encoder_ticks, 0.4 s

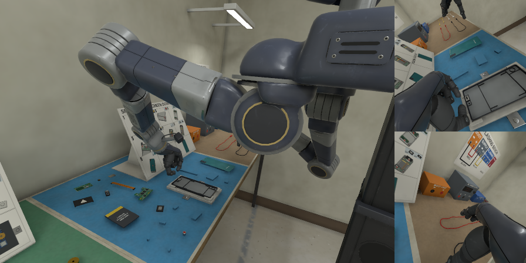R joints 86 34 -82 120 4 -74 41, 482 -360 120, 32 -12 -94, 82 -46 33, 96, tips 15 -12 123, 21 106 124, 4 106 125, -13 107 122, -28 104 102. L joints 24 102 -134 83 -11 29 112, 473 41 45, -17 -8 -98, -32 95 -2, 7, tips 18 -31 107, 18 -63 108, 7 -43 74, -10 -40 66, -21 -39 60. Torso joints 567. Base. Camera -63 541 434, 64 -72 -28, -73 -68 8
3031,2440,1115,3415,2095,1209,2514,96,15,-12,123,21,106,124,4,106,125,-13,107,122,-28,104,102,2323,3211,523,2990,1925,2379,3318,7,18,-31,107,18,-63,108,7,-43,74,-10,-40,66,-21,-39,60,567,0,0,2048

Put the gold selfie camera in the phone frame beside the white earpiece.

3030,2441,1116,3415,2095,1209,2514,96,15,-12,123,21,106,124,4,106,125,-13,107,122,-28,104,102,2507,3222,556,3163,1872,2099,3207,7,18,-30,107,17,-63,108,7,-43,74,-10,-40,66,-21,-39,60,567,0,0,2048
